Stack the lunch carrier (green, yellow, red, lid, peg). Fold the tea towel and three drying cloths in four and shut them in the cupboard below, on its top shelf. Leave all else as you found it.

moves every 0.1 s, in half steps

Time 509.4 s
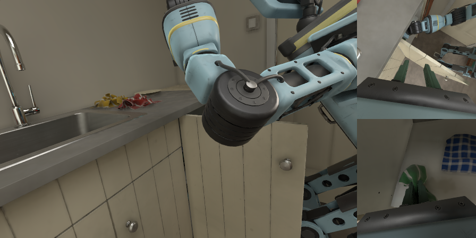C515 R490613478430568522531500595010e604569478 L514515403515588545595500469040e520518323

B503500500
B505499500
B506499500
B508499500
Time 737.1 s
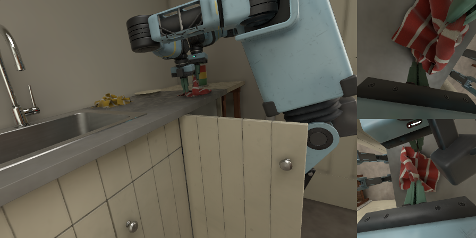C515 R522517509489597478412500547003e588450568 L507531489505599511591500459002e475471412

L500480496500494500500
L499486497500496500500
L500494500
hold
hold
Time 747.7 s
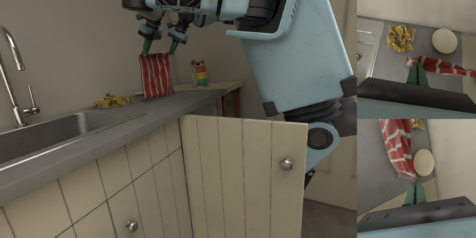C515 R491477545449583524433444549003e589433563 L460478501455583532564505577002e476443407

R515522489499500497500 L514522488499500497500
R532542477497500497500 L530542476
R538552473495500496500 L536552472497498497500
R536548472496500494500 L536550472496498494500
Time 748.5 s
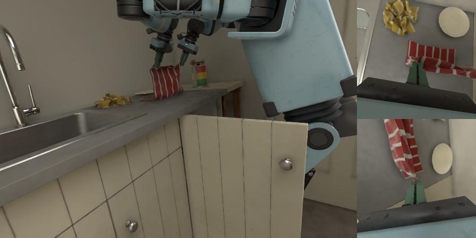C515 R504495535454586520430450551003e592438567 L473496491460587529563503578002e473450401

R536544472496500494500 L535546474496498494500
R536546472496500494500 L535548474
R536546472496500494500 L535546474497500497500
R538546473 L536546472496500494500
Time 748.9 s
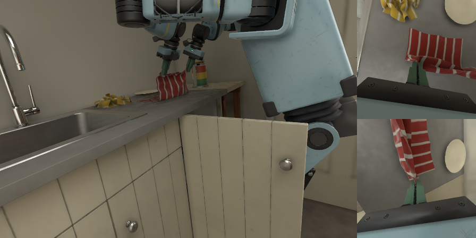C515 R513506528457589518428455552003e593441568 L482507484463589527563503578002e472455399

R538546473497500497500 L536546472496498494500
R536544472496500494500 L538546473496498494500
R535544474496500494500e494512499 L535544474e499516497
R535542474496500494500 L535542474497500497500
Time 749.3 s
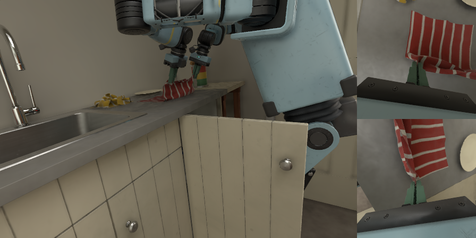C515 R521516522460591516426459554003e592445569 L490517478466591524562503578002e472459398

R535536474 L534536476496500494500
R534532476496500494500 L532532477496498494500
R532526477 L532528477496498494500
R532526477496500494500 L532526477
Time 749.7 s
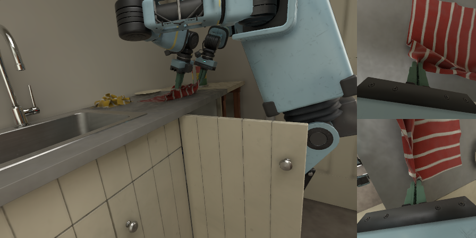C515 R528523517463592513425462554003e591449569 L497524473470593522562502579002e472463397

R532526477496500494500 L532526477498498495500
R530524476 L529524478496498494500
R529524478497500497500 L526524479
R525520482495500496500 L525522482497500497500e501508503
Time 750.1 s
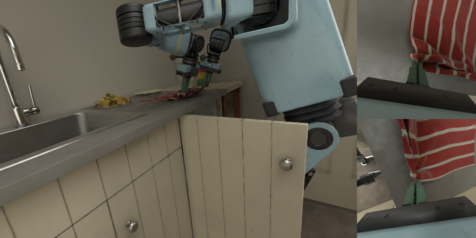C515 R535528512467594511424466555003e589452569 L504529468472594519561502579002e472467397

R518514488 L518514488
R509508493 L509506493499500497500
hold
hold
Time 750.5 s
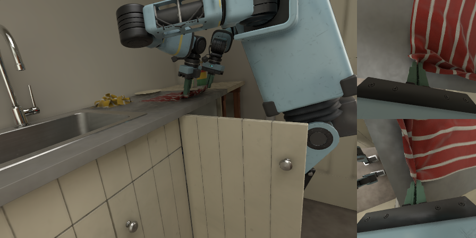C515 R536530511467594510424467556003e589454569 L506530467474595519561501579002e472468397

L500500500
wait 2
R500500500501500498500 L503502499
R501500498499500497500 L503502497498500499500
R501502498497500497500 L508504492497500497500
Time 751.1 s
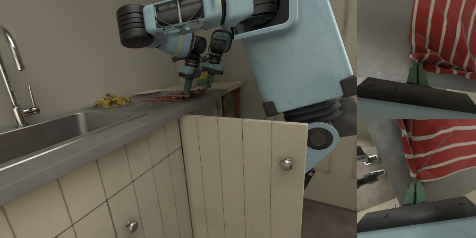C515 R537530510468594510423469556003e589454569 L506531467474595518561502579002e472468397

R503504499497500497500 L513506490496498494500
R503504499496500494500 L516508487495498491500
R503504497496500494500e500494500 L518508488493500491500
R503504497496500494500 L516510487493500491500
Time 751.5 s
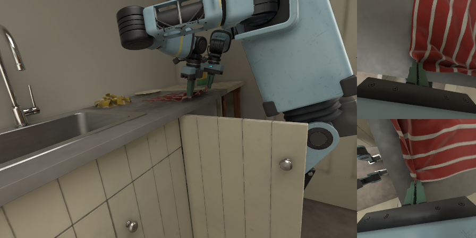C515 R537531510472596507422473557003e589453569 L510532464480597514561501579002e472469397

R505506498494500493500 L515510489495500491500
R505508498493500491500 L511512489494500493500
R503508497493500491500 L508512492494500493500
R503510497493500491500 L504512495494500493500
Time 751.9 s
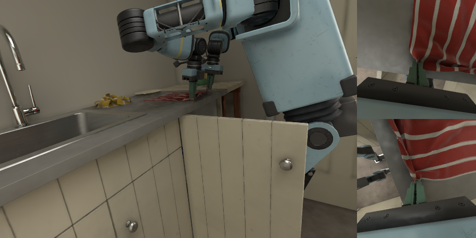C515 R538532509479598502420481558003e589454569 L512535462486598510561501579002e472471397

R503510497493500491505 L502510494494500493510
R503506497494500493500 L501506494497500497507
R505504498496500494510 L498504495499500497514
R505502498496500494500 L498502495
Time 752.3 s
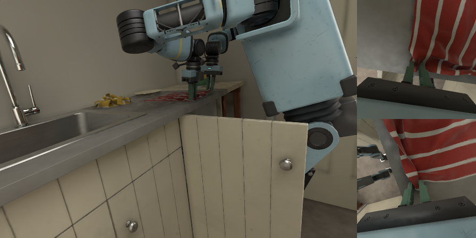C515 R539534509484599498420488558014e589455570 L512536461489599508561500579016e472472396

R503500497497500497506 L497502497500500500511
R503500497497500497500 L497500497
R506502496497500497507 L496500494500500500508
R506502496497500497500 L496500494
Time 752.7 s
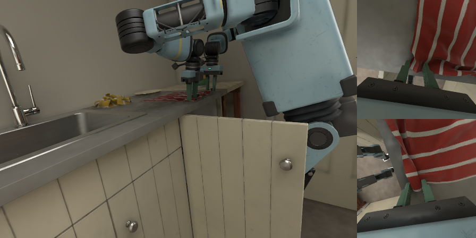C515 R540534508487599496419491558027e590455570 L511536460489599508561500579033e472472394

R504500495497500497507 L495500496500500500509
R503500497497500497500 L495500496
R503502497499500497500 L497500497
R503502499499500497500 L499502497
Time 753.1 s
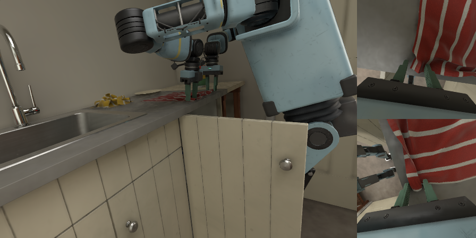C515 R541534507489599495419494559034e589456570 L511536459489599508561500579042e472472393

R503500499
hold
L500498500
hold
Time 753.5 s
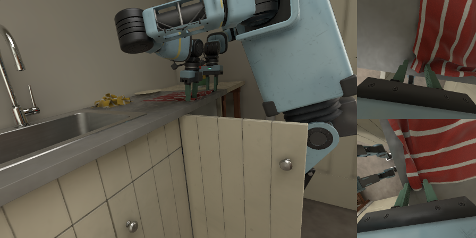C515 R541534507489599494419495558034e589456570 L511536459489599508561500579042e472472393

hold
R501500498
R503500497 L500496500
R507498494499500497500 L498490499
R509498489496500494503 L499484497
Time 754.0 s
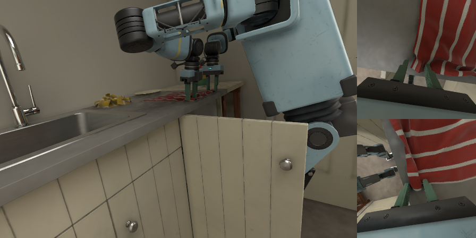C515 R542534507490599494419496559034e589456570 L510535459489599508561500579042e472471392

R513496486496500494500 L499480497500502500500
R515496485496500494504 L496478498500504500500e498478499
R516494483496500494500e494494498 L496474500497510501500
R518494484494500493500e498492499 L493474501497516501500
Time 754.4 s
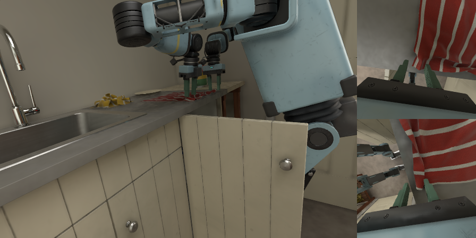C515 R545533503495599491419501559038e588455569 L510531459489599508564501577042e471467392

R517494486494500493500 L490472502497520501500
R520498484494500493503 L490476502497522501500
R517498486496500494500 L490480504497524501500
R515500489498500495500 L490484504496526500500
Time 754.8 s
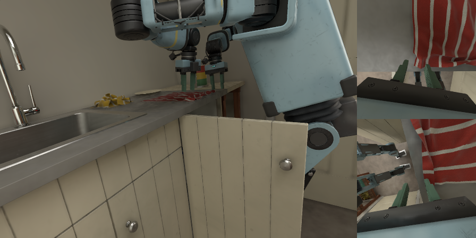C515 R549532500500599487419507558041e588455569 L508525459489599508576503565042e471463391

R513502490497500497500 L490486504496526500500
R513502490497500497500 L490488504496526500500
R513502490497500497500 L490490504496526500500
R511502489497500497503 L490490504496526500500
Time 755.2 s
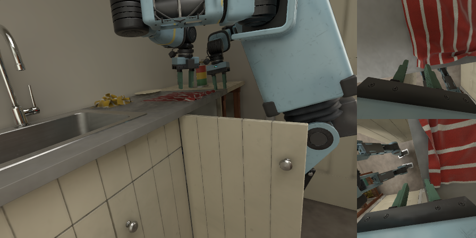C515 R552533498502599485419511558041e588456569 L506523460491599507587505548042e471461390

R510500491497500497500 L488488503497526501500
R509496493497500497500 L490488504497524501500
R506492496 L490490504496524500500
R503486499500500500503 L491492507496526500500
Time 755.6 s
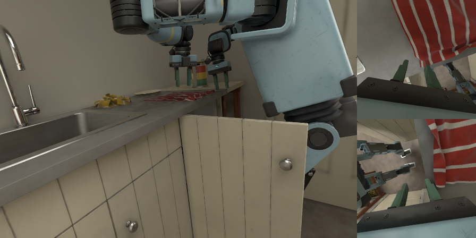C515 R554532496504599483420513558044e588456569 L503520461492599506595506530042e471460390

R499480502 L491492507496526498500
R498478504502500501500 L491490505498526499500e502488501
R498478504501500503500 L491490505498526499500
R499478502501500503503 L491492507496526498500
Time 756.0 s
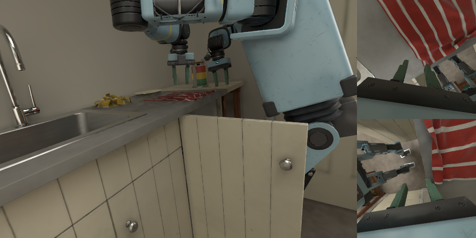C515 R554527497503599484420512558047e590453570 L501518462493600505599506511042e471458390

R496478505 L491494507496526498500
R490480509501500503500 L491492507498526499504
R483482514503500503500e505480498 L491494507501528498500
R479482519503500503500 L491496507503528497500
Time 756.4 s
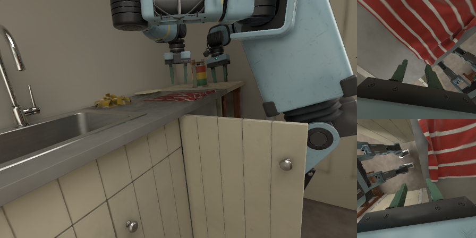C515 R552523499501599486419510558050e591450570 L499517464496600505599505490046e471458390

R473484523503500503500 L491498507503528497500
R469486526505500504503 L491498507503530497504
R469484528504500506500 L492498509504530495500
R469484528502500505500 L492498508504528495500
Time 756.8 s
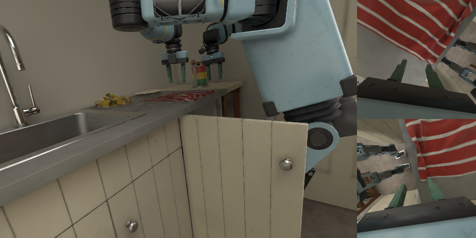C515 R546520503499599488419506558053e593448570 L497516465499600508596503471050e471459388

R469484528503500503500 L491498507504528495500
R471484527505500504500 L491498507504530495504
R472486525505500504500 L492498508502528494500
R475488522503500503500 L495498507502524496500
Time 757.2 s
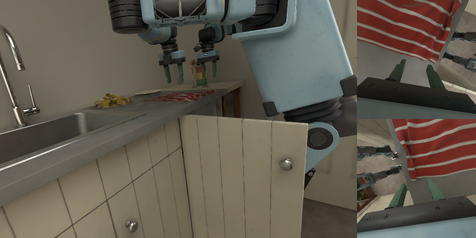C515 R539516510495599491419502558053e594447570 L495516467506599510586500448054e471461387

R483492514501500503500 L496498505503516499500
R490496509 L497498501503508499500
R497498503
L500500500
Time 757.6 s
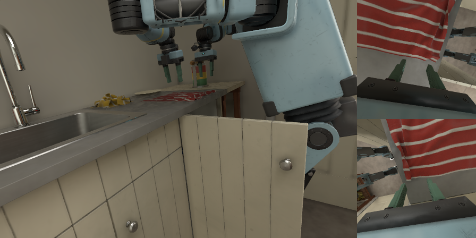C515 R536515512494599491419501558053e594447570 L494515468508599511581500442054e471461386

Le500492500
hold
L500500500
hold
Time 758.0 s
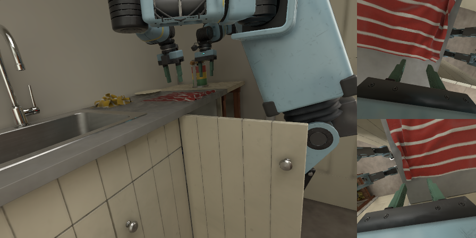C515 R536515512494599491419500558053e594447570 L495515468508599511581500442054e471460386

R497502503e497494497 L497502503
R491506507 L495506507500502500497
R479514513500502500500 L490514513
R469522517500504500497 L482520521497502501497
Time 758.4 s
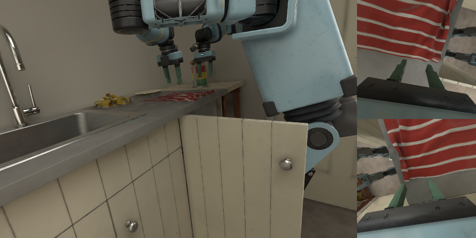C515 R534516514494599491419500559053e593447570 L493517469508599511581500441051e471461388

R460526522 L477524527
R459528526502502501500 L476528531497504501500
R457528525502504501500 L476530531
R457528525499504502497 L475528528499504502497
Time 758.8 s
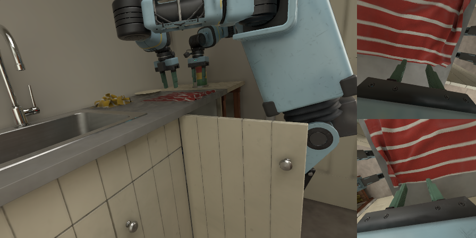C515 R525522519494599492421500561050e588451569 L488523476508599509579499439050e471464394

R459528524499504502500e478512491 L476528527
R465528520 L481528524499502502500
R475526513 L486526518
R486526507 L493528512499502502500
